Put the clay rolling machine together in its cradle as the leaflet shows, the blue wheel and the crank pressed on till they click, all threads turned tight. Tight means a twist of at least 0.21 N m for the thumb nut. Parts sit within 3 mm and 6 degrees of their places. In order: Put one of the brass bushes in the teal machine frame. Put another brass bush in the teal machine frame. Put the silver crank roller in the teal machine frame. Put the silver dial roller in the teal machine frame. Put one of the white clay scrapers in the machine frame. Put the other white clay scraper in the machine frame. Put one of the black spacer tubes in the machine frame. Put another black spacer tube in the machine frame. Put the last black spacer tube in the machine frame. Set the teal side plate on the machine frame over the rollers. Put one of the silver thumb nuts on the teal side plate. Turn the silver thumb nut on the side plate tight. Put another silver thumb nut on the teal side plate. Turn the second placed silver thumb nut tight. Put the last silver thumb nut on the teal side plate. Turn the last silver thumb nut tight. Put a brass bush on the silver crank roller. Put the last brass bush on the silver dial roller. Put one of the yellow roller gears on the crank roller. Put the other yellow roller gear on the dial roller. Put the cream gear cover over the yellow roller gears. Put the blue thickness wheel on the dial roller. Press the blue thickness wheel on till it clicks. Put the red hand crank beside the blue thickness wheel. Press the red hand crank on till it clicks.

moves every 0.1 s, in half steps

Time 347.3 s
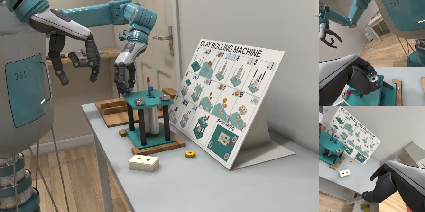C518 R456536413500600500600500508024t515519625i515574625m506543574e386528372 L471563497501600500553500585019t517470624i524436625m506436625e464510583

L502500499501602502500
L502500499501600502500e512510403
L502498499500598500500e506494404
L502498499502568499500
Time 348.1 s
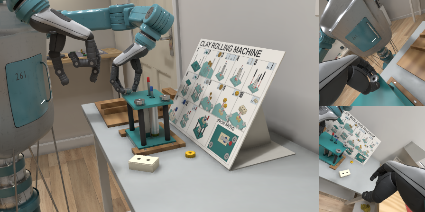C518 R456536413500600500600500508024t515519625i515574625m506543574e386529372 L471563497500600499599501514019t516470624i524435625m506435625e466513559

Lt499494499i499504499m500504499
L502494499502496499500t501500500i499500500m499500500
L500494500502464499500t500501500i499499500m500499500e500490532
L500496500502424499500t500502500i500498500m500499500
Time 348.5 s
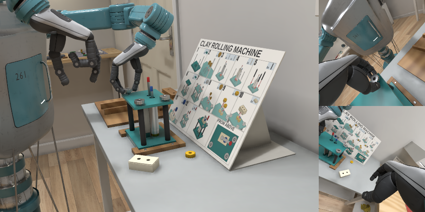C518 R456536413500600500600500508024t515519625i515574625m506543574e386528372 L471563497500600500597500524023t516471624i524433626m506434626e466512562

L501498502500402500500t500502499m500498499e494488595
L501500502501396502500t500504500i500496499m500496499
L500498500501396502500t500505500i500495499m500495499
L498498501499396503500m500497500e477458573
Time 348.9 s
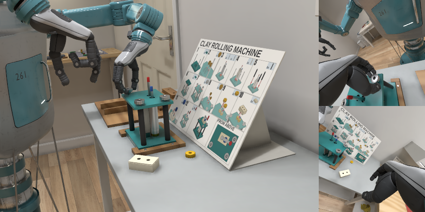C518 R456536413500600500600500508024t515519625i515574625m506543574e386529372 L472563497501600501563499578029t516474624i524430625m506430625e464509581

L496498501498406501500i500499500
L497498499498416501500e478432528
L499500498498424501500t499501500
L499500498498430501500
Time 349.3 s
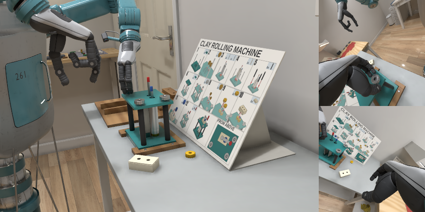C518 R456536413500600500600500508024t515519625i515574625m506543574e386529372 L471563497501600500493500600034t516477624i524428625m506428625e459495589

L497500499501436502500e486436480
L498500501501438502500
L500500500500432500500
L500500500500422500500e507496469
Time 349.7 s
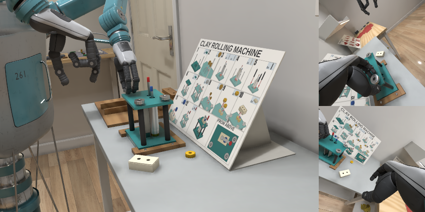C518 R456536413500600500600500508024t515519625i515574625m506543574e386528372 L471563497500600501454499589034t515478624i524428625m506428625e458486585

L501498497498412501500
L501498497497404499500e511490429
L501498497499398498500
L499500498500396500500e505490397
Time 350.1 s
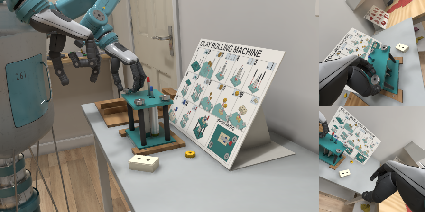C518 R456536413500600500600500508024t515519625i515574625m506543574e386529372 L471562497500600500405500532034t515478624i524428625m506428625e460485571

L499502498501396502500
L499502498500396500500
L499502498502396499500e495514410
L499504498502398499500
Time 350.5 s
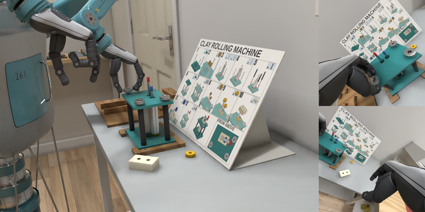C518 R456536413500600500600500508024t515519625i515574625m506543574e386528372 L471563496500600499406500465034t515478624i524428625m506428625e460486551

L499504498500414500500
L500502500500454500500
L501500502500486500500
hold
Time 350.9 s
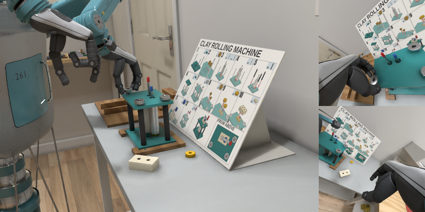C518 R456536413500600500600500508024t515519625i515574625m506543574e386528372 L471563496500600500434500424034t515478624i524428625m506428625e460489544

hold
L500500500500502500500t500497500i500503500m500505500
L500500500500504500500t500496500i500504500
Lm500505500
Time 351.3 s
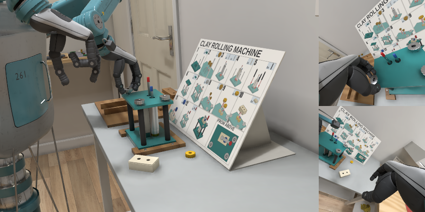C518 R456536413500600500600500508024t515519625i515574625m506543574e386528372 L471563496500600500434500425029t515475624i524431625m506432625e460489544

L500500500500504500500t500497501i500504501m500505500
L500500500500512500500t500497501i500504501m501505500
L500500500500526500500t500496500i500505500m501505500e498486511
L500500500500554500500t500500499i500507499m500500499
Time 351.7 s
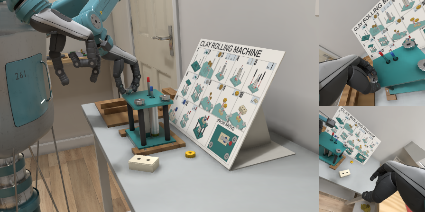C518 R456536413500600500600500508024t515519625i515574625m506543574e386528372 L471563496500600500423500436022t515473625i524436626m507436626e459488545

L500500500500582500500i500507499
L500502500500598500500t500491498i499503499m500505498
L500500500500600500500t501484496i498505498m500509497e503486587
L498500501501600502500t502478494i498507497m500510497
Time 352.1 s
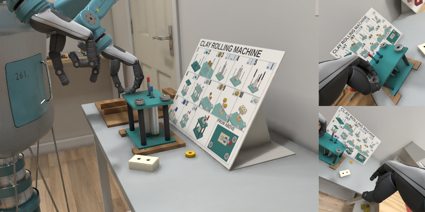C518 R456536413500600500600500508024t515519625i515574625m506543574e386528372 L471563496500600500400500494020t516473624i524437625m507437625e460485560

L498500501501600502500i498509497e497500598
L501500502498598501500t501481494
L501500502498598501500m499510496e488510586
L501500502500592500500
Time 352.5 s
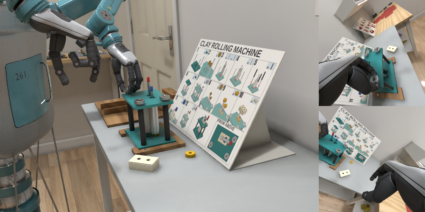C518 R456536413500600500600500508024t515519625i515574625m506543574e386529372 L471563497500600500428500569019t516471624i524437625m506437625e459486579

L501502502501584502500e485488538
L501502502501574502500
L503500501500564500500
L503500501498558501500e508536521
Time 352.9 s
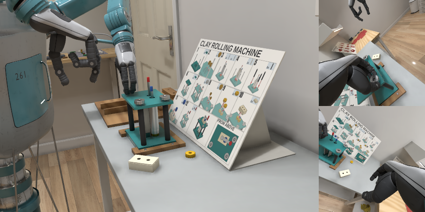C518 R456536413500600500600500508024t515519625i515574625m506543574e386528372 L471563497501600500474500596019t517471624i524436625m506437625e457484585

L503500501498558501500t499482495e520580529
L503500501501566502500e526614522
L503500501503574501500e525616499
L503500501501582502500
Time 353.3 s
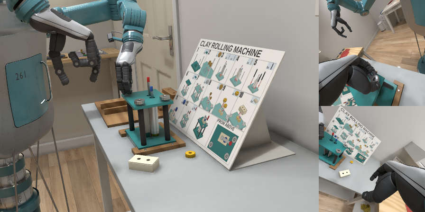C518 R456536413500600500600500508024t515519625i515574625m506543574e386528372 L471563497501600500524500597019t517471624i524436626m506437625e461505589

L503502501501592502500
L503502501501600502500
L503500501501602502500
L502500499500600500500t498483495i499511497e515510404
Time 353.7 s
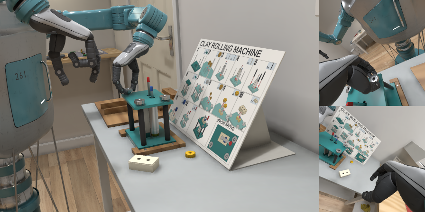C518 R456536413500600500600500508024t515519625i515574625m506543574e386528372 L471563497500600499583500556019t516470624i524436626m506436626e466514575

L502500499502600499500e508492398
L502500499503580501500
L502500499503540501500
hold
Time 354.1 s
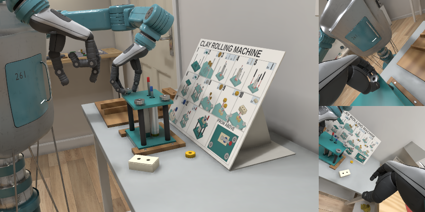C518 R456536413500600500600500508024t515519625i515574625m506543574e386528372 L471563497500600499599500514019t515470624i525436626m506436626e466514560

hold
hold
L502498499t500491498i499505499m500506498
L502496499502492499500t501500500i500501500m500501500
L502496499502458499500t500501500i500499500m500499500e500490539
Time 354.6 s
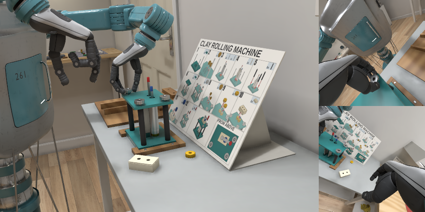C518 R456536413500600500600500508024t515519625i515574625m506543574e386528372 L471563497500600500599500516021t515471625i525435626m506435626e466514560

L500496500500420500500t500502500i500499500m500499500
L501498502501400502500i499499499m500499499e492490595
L500498500501394502500t500503500i499498499m500498499
L499498498501394502500t500506500i499494499m500495499e480472587
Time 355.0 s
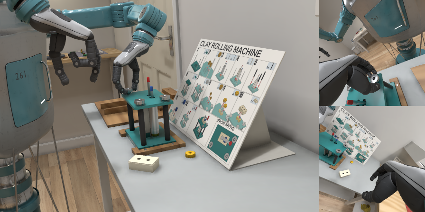C518 R456536413500600500600500508024t515519625i515574625m506543574e386528372 L471563497501600500568499574026t515473624i525432626m506432626e465511578

L498500501499396503500t500505500
L498498501499406503500i499497500m500498500e478446549
L497498499498418501500e480430525
L497500499500426500500i500501500
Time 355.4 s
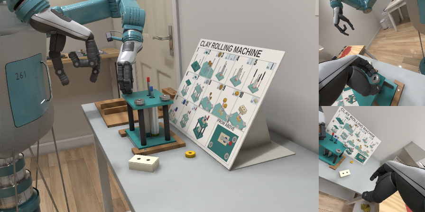C518 R456536413500600500600500508024t515519625i515574625m506543574e386528372 L471563497501600501504499600034t515478624i524428625m506428625e460500589

L497500499498432501500e483432496
L497500499498436501500i500501500
L498500501501436502500
L499500498501426502500
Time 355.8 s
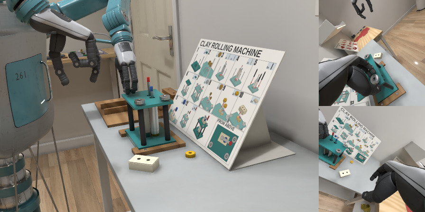C518 R456536413500600500600500508024t515519625i515574625m506543574e386528372 L471563497500600500462500593034t515478624i524429625m506428625e458489587

L501498497500418500500e509490462
L501498497499410498500
L501498497499402498500e514488424
L501500497500398500500
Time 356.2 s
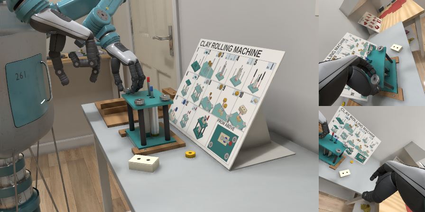C518 R456536413500600500600500508024t515519625i515574625m506543574e386528372 L471563497500600500411500545034t515478624i524429625m506428625e460487575

L501500497500396500500e506494399
L499502498500396500500
L499502498500396500500e498508405
L497504499500396500500
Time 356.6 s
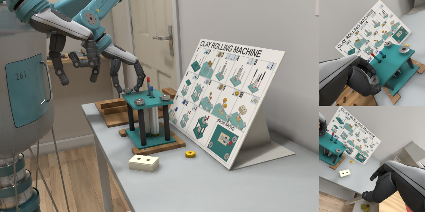C518 R456536413500600500600500508024t515519625i515574625m506543574e386528372 L471563496500600500405500469034t515478624i524429625m506428625e461487555

L497504499500398500500
L500504500503424501500e496518450
L502502499503466501500
L500500500500492500500
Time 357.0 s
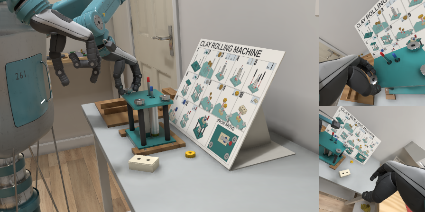C518 R456536413500600500600500508024t515519625i515574625m506543574e386528372 L471563496500600501434500425034t515478624i524429625m506429625e460491544

hold
Lt500499500m500501500
Lt500495500i500504500m500505500
L500500500500502500500
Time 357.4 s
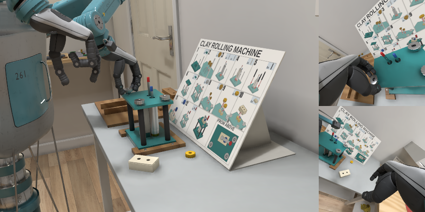C518 R456536413500600500600500508024t515519625i515574625m506543574e386528372 L471563496500600500434500425033t515477624i524429625m506429625e460491544

L500500500500504500500t500495500i500505500m500505500
Lt500495500i500505500m500505500
L500500500500508500500t500500499m500505500
L501500502500518500500t500501500m500500499
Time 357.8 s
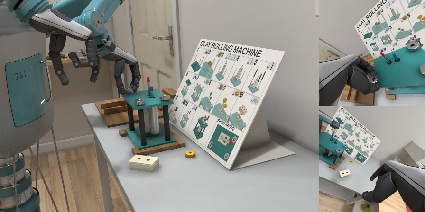C518 R456536413500600500600500508024t515519625i515574625m506543574e386528372 L471563496500600500431500427023t515473625i524435625m506435626e460491545

L500500500500542500500t501492498i499502499m500503498
L500500500498574501500t501484496i499505498m500506497
L499500503498594501500t501479494i499507498m500508497e503478569
L501500502499598498500t500481494m500508497
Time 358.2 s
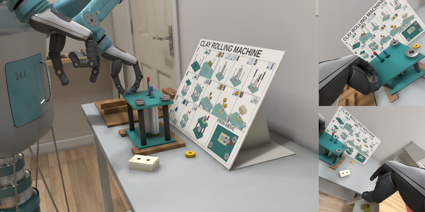C518 R456536413500600500600500508024t515519625i515574625m506543574e386528372 L471563496499600500409499459020t516471624i523436625m506436625e461488554

L501500502500600500500t500482495i499507498
L501500502500600500500e499502597
L503500501500600500500t499483495
L503500501500600500500e488508592
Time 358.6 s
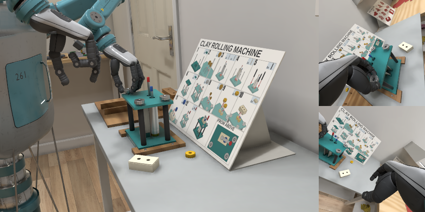C518 R456536413500600500600500508024t515519625i515574625m506543574e386529372 L470563497500600501409500541019t517471624i524436625m506436625e461488574

L503500503498594501500
L501500502499586503500e484496553
L503500501501580502500e485482527
L503500501498570501500
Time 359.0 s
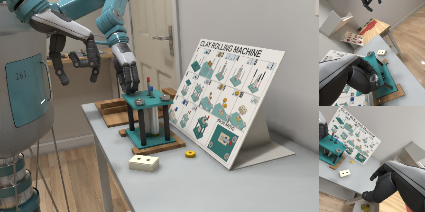C518 R456536413500600500600500508024t515519625i515574625m506543574e386528372 L470564497500600501447499585019t516470624i524435625m506435625e458487585

L504500500498562501500
L504500500498558501500e513554523
L504500499500564500500e522598519
L504500500500574500500e524612506
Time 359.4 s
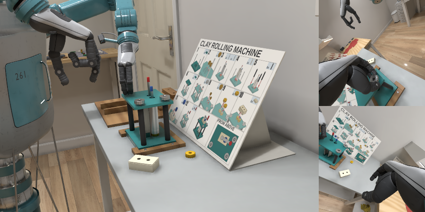C518 R456536413500600500600500508024t515519625i515574625m506543574e386528372 L471564497500600501498499600019t516470624i524436625m506436625e460497589

L504500500500582500500
L504500500500590500500
L502500499500596500500t498484495i499509498
L502500499501600502500
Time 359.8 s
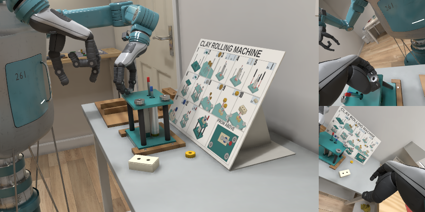C518 R456536413500600500600500508024t515519625i515574625m506543574e386529372 L471564497501600500552499585019t517470624i524435625m506435625e464512581

L502500499501602502500e515514404
L502500499500602500500
L501500497500588500500e503490409
L501500497502550499500
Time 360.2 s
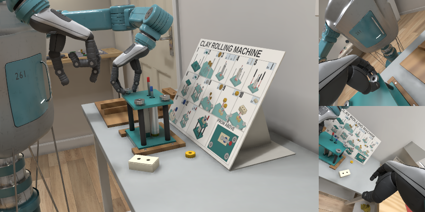C518 R456536413500600500600500508024t515519625i515574625m506543574e386528372 L471564497500600499596500528019t516470624i525436625m506435625e466513562

hold
L500500500502502499500
hold
Lt499490497i499505498m500506498
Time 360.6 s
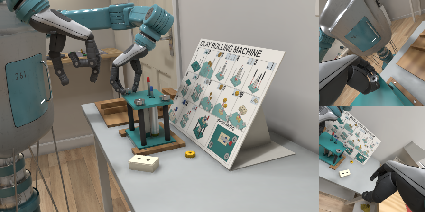C518 R456536413500600500600500508024t515519625i515574625m506543574e386528372 L471564497500600500599500515019t516470624i525436625m506435625e466513559

L500496500t500498500i500501500m500501500
L502494499500488500500t500501500i500499500m500499500
L502496499500450500500t500501500i500499500m500499500
L501498502500414500500t500502500i500498500m500498500e498492584
